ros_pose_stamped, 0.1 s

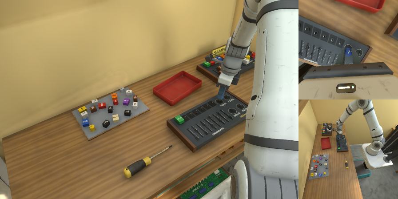R 458 -349 921, 10 5 -99, 47 -88 0, 21. Base. Camera 3 267 1541, 65 -38 -66, -55 -83 -6
pose: {position: {x: 0.4582, y: -0.3493, z: 0.9208}, orientation: {x: -0.969, y: -0.241, z: -0.052, w: 0.012}}
gripper: {position: 0.0205}
base: {forward: 0.0000, left: 0.0000, turn_left: 0.000}

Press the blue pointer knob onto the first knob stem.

pose: {position: {x: 0.4585, y: -0.3485, z: 0.9125}, orientation: {x: -0.969, y: -0.241, z: -0.052, w: 0.012}}
gripper: {position: 0.0003}
base: {forward: 0.0001, left: -0.0001, turn_left: 0.001}
